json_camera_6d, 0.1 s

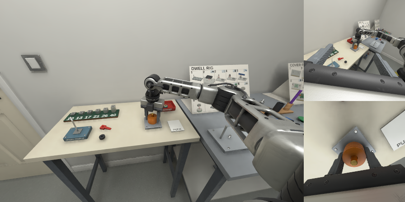R 3 97 553, 0 87 50, 94 17 -29, 53. L -413 -33 142, 74 -17 66, 66 39 -64, 110. Base. Head -27 31. Camera 399, 0 -86 -51
{"right": {"position": [0.003, 0.097, 0.553], "rotation": [0.334, -0.471, 0.817, 0.943, 0.169, -0.287], "gripper": 0.053}, "left": {"position": [-0.413, -0.033, 0.142], "rotation": [0.146, -0.906, -0.397, 0.662, 0.388, -0.642], "gripper": 0.110}, "base": [0.000, 0.000, 0.000], "head": [-0.467, 0.534]}

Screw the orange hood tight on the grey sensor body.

{"right": {"position": [0.004, 0.095, 0.557], "rotation": [0.743, -0.340, 0.576, 0.669, 0.379, -0.640], "gripper": 0.043}, "left": {"position": [-0.412, -0.034, 0.143], "rotation": [0.147, -0.906, -0.396, 0.662, 0.388, -0.642], "gripper": 0.110}, "base": [0.000, 0.000, 0.000], "head": [-0.465, 0.534]}
